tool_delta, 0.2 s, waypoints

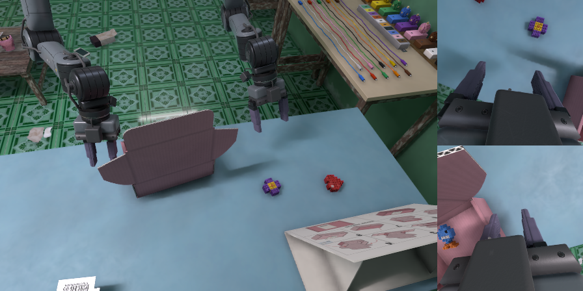R -266 626 417, 0 93 -38, -100 -4 -8, 40. L 193 614 566, 27 88 -38, -89 7 -45, 84. Base. Camera 748, 5 79 61, 100 -6 0

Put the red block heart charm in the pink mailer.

R501500500500501500500 L573446547505498483500 B500500500
